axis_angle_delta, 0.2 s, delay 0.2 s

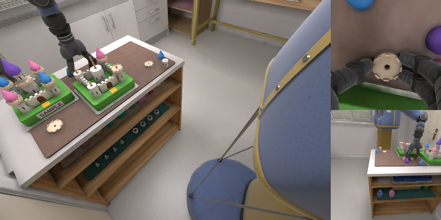R 935 -82 830, 0 0 -100, -9 -100 0, 39, tips 0 -31 177, 15 30 178, -15 32 178. Camera 250 279 1305, 32 -52 -79, -89 -45 -6

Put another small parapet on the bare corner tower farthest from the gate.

position: -0.2 0.2 5.6; rotation: 0.03 0.04 -1.00 1.9; gripper: 2.4; thumb: 0.0 0.7 -0.2; index: 0.0 -0.6 -0.2; middle: 0.0 -0.6 -0.2
